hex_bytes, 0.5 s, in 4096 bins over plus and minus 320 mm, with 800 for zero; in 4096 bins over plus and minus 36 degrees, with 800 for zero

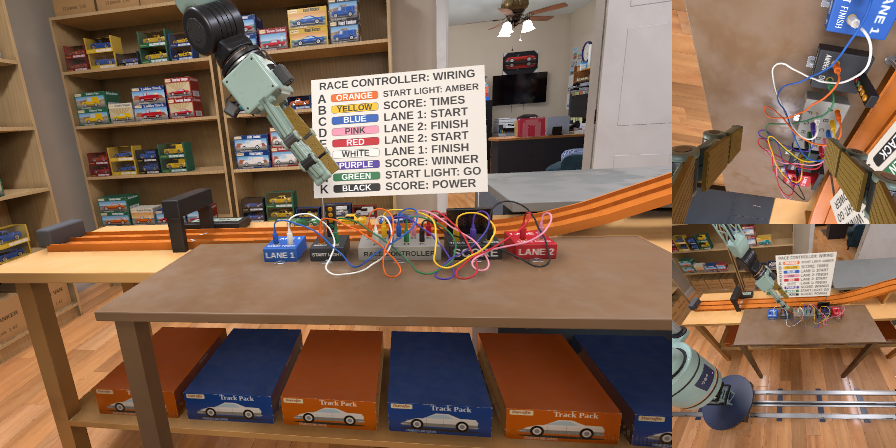R -30 88 795, 56 83 -8, 13 0 99, 108. Base. Camera 303, -2 25 97, 100 7 0

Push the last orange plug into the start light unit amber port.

7E17EE7F08057F97EF006800800800
